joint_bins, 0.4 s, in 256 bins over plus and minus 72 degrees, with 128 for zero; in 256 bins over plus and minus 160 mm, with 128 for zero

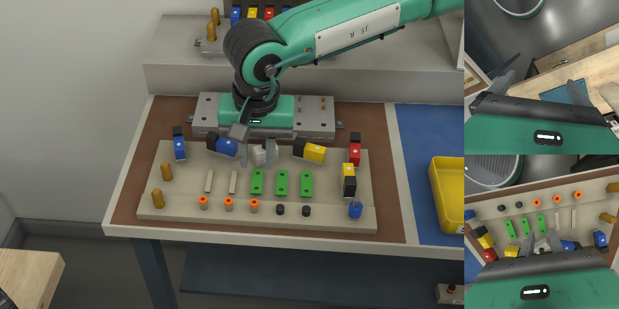R joints 84 39 -93 102 -96 84 -62, 579 -162 59, 0 0 -100, 81 58 0, 30. L joints 70 58 -51 117 -90 114 -125, 497 316 220, 0 0 -100, 0 100 0, 110. Torso joints 679. Base. Camera 226 255 636, 49 -50 -72, -75 -66 -5

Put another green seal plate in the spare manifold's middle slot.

124 127 126 126 124 124 128 69 128 128 128 128 128 128 128 255 128 128 128 128
